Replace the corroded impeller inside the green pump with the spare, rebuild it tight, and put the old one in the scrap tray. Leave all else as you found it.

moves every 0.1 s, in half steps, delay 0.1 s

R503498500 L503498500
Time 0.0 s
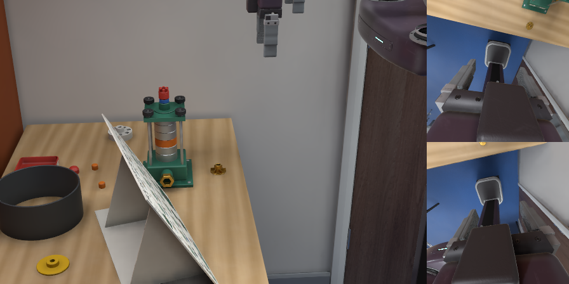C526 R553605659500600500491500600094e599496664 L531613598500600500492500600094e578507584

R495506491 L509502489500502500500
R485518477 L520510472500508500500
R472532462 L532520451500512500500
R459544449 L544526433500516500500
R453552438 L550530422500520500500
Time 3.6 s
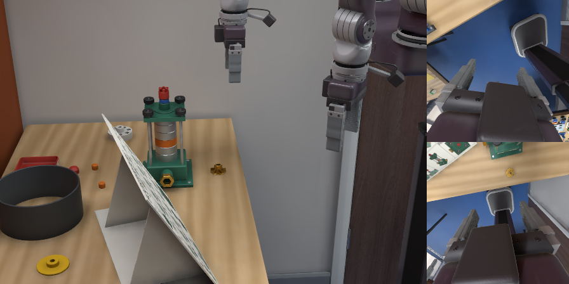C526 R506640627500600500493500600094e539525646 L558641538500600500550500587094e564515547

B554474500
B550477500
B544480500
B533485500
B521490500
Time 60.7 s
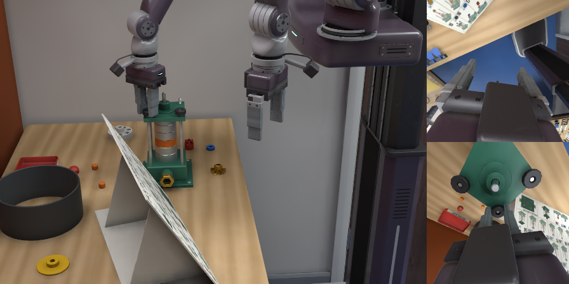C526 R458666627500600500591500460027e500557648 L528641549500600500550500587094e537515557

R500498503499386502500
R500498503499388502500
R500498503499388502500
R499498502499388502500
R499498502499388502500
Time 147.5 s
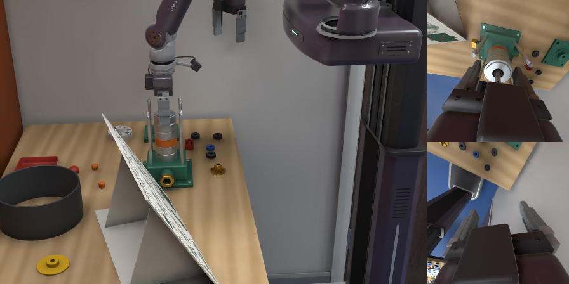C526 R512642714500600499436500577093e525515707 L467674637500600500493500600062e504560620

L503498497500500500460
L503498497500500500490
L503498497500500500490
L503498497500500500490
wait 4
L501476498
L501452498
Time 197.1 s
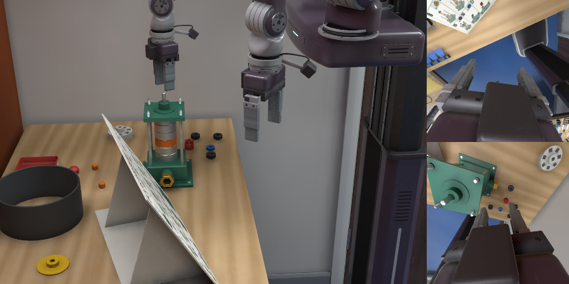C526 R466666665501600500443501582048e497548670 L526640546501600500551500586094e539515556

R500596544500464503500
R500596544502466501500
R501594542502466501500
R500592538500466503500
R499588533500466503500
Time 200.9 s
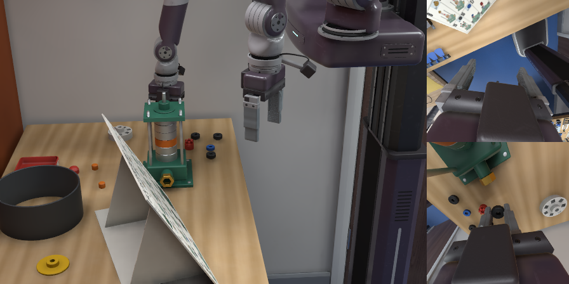C526 R468692673499600500401499515028e493569674 L526640546501600500551500586094e539515556

R518420466501462498500
R518422466501464498500
R518420466498462499500
R519418464498462499500
R519418464498462499500
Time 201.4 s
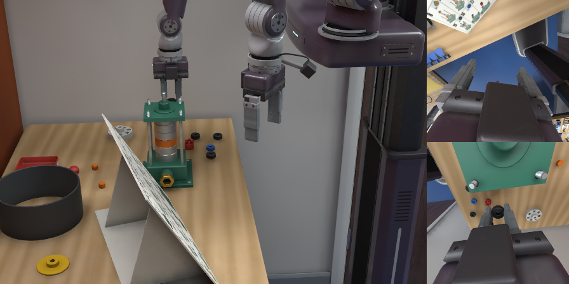C526 R472671663499600500402499480028e498548668 L526640546501600500551500586094e539515556

R519420464500462497500
R520432460500464497500
R521450455500466500500
R524476452500468500500
R524496452498470499500
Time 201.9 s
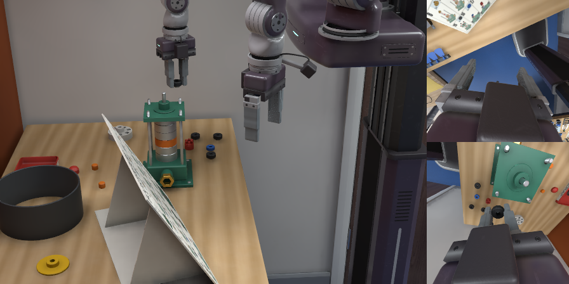C526 R477656652500600501413500450028e506536661 L526640546501600500551500586094e539515556

R517510467498476499500
R510518485500484500500
R504514495500492500500
hold
hold
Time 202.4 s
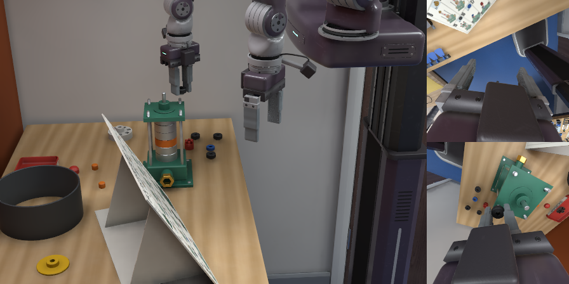C526 R479659647500600501421501439028e506538657 L526640546501600500551500586094e539515556

R503498503
hold
hold
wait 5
R497506510
R493512515
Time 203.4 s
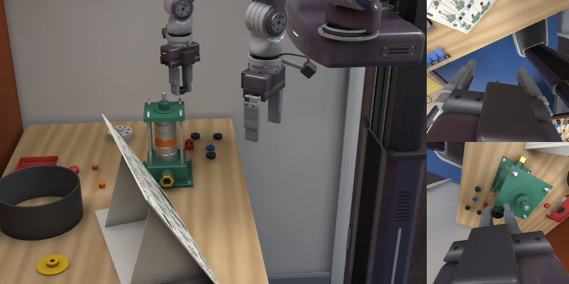C526 R479659647500600501421501439028e505538657 L526640546501600500551500586094e539515556

R496516512
R498514506
R500512503
R502512501
R504514501
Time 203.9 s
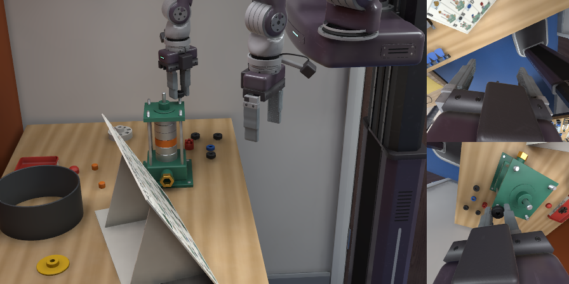C526 R477663649500600500421501439028e504542658 L526640546501600500551500586094e539515556

R503518500
R500508500499498502500
R502502501
hold
hold
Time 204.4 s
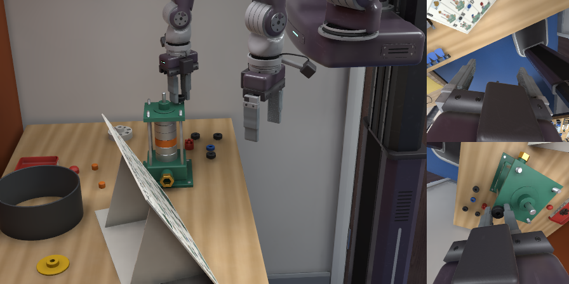C526 R478666649500600500421501439028e503544657 L526640546501600500551500586094e539515556

R502500501499544502500
R502500501499590502500
R502500501499608502500
R502500501499608502500
R502500501499608502500
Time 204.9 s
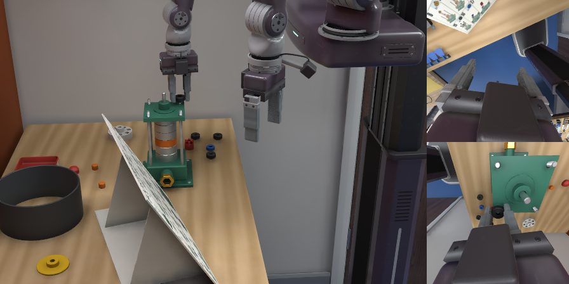C526 R478666649500600500400500495028e503544657 L526640546501600500551500586094e539515556

R502500501499610502500
R502500501499608502500
R502500501499606502500
R502500501500608500500
R503500500500608500500
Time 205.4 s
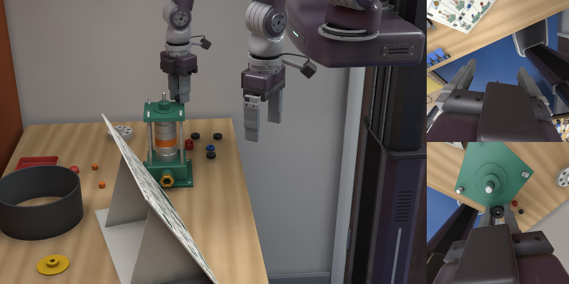C526 R478666649500600500442500581028e503544657 L526640546501600500551500586094e539515556

R503500500499608502500
R503500500499608502500
R503500500500606500500
R503500500498608499500
R503500500497606500500
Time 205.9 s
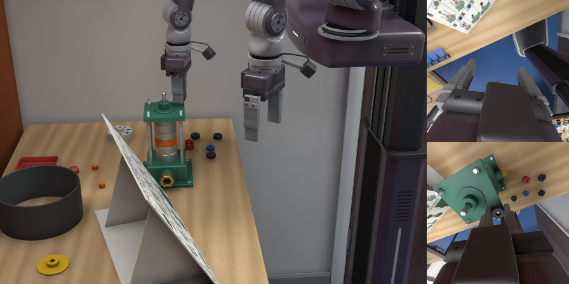C526 R478666649500600500537500593028e503544657 L526640546501600500551500586094e539515556

R503500500499608502500
R503500500497608500500
R503500500497608500500
R503500500499608502500
R503500500499608502500
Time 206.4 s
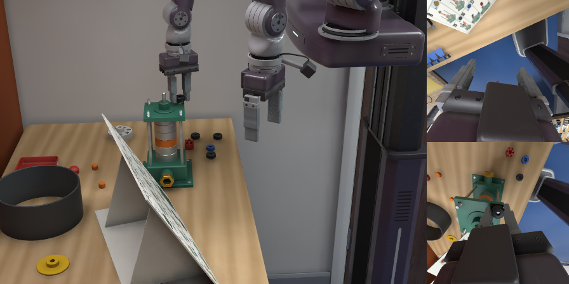C526 R478666649500600500598500520028e503544657 L526640546501600500551500586094e539515556

R503500500499606502500
R503500500499608502500
R503500500499606502500
R501500498500600500510
R501500498500564500509
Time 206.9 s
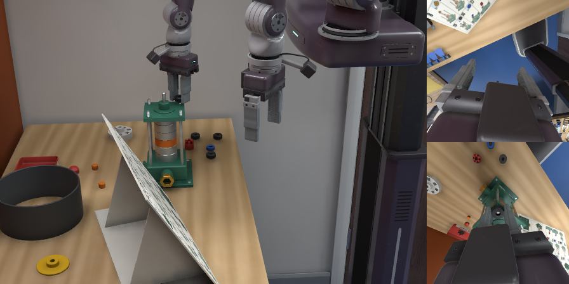C526 R478666649500600500571500430030e503544657 L526640546501600500551500586094e539515556

R502500501499516502500
R500498503499458502500
R500498503500414500500
R502498501500392500500
R503498503500390500500
